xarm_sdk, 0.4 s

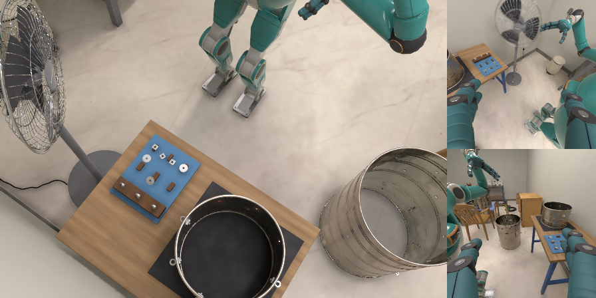R 434 -134 352, 4 96 -29, 100 -3 4, 126, tips 0 -75 146, 12 74 147, -12 74 147. L 258 278 445, 51 -57 -64, -69 -72 10, 126, tips 0 75 145, 12 -74 147, -12 -74 147. Base. Camera 977 539 1253, -31 -18 -93, -59 80 4
right.set_servo_cartesian([433.7, -134.3, 352.4, 172.7, -73.2, 95.0])
right.set_gripper_position(850)
right.move_thumb(0.0, -74.9, 145.6)
right.move_index(11.5, 73.6, 146.7)
right.move_middle(-11.5, 73.6, 146.7)
left.set_servo_cartesian([258.1, 278.4, 445.1, 171.5, -49.9, -37.1])
left.set_gripper_position(850)
left.move_thumb(0.0, 75.2, 145.4)
left.move_index(11.5, -74.1, 146.5)
left.move_middle(-11.5, -74.1, 146.5)
base.move(0.0, 0.0, 0.0)

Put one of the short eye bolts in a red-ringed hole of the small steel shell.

right.set_servo_cartesian([433.5, -134.4, 352.5, 172.7, -73.2, 95.0])
left.set_servo_cartesian([291.9, 265.8, 435.9, 167.8, -48.4, -38.6])
